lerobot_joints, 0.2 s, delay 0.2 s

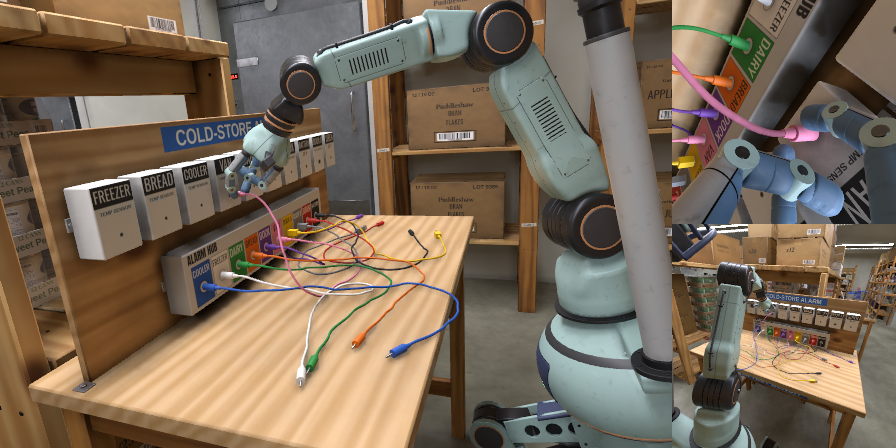R joints -22 8 83 -23 45 30, 601 162 217, 58 1 -81, 81 2 58, 32, tips 0 28 101, 19 11 146, -19 11 146. Torso joints 81. Base. Camera 103 909 371, 37 -89 -26, -93 -36 -8
{"j1.pos": -21.7, "j2.pos": 7.6, "j3.pos": 83.1, "j4.pos": -22.5, "j5.pos": 45.1, "j6.pos": 30.2, "grip.pos": 23, "thumb_x.pos": 0.0, "thumb_y.pos": 28.2, "thumb_z.pos": 101.2, "index_x.pos": 19.2, "index_y.pos": 10.9, "index_z.pos": 146.1, "middle_x.pos": -19.0, "middle_y.pos": 10.7, "middle_z.pos": 145.8, "t1.pos": 81.0, "forward.pos": 0.0, "left.pos": 0.0, "turn_left.pos": 0.0}

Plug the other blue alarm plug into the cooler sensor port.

{"j1.pos": -22.2, "j2.pos": 6.1, "j3.pos": 82.8, "j4.pos": -22.1, "j5.pos": 46.9, "j6.pos": 29.6, "grip.pos": 24, "thumb_x.pos": 0.0, "thumb_y.pos": 28.4, "thumb_z.pos": 102.3, "index_x.pos": 19.5, "index_y.pos": 11.4, "index_z.pos": 146.5, "middle_x.pos": -19.7, "middle_y.pos": 10.9, "middle_z.pos": 146.3, "t1.pos": 81.1, "forward.pos": 0.2, "left.pos": 0.0, "turn_left.pos": 0.0}
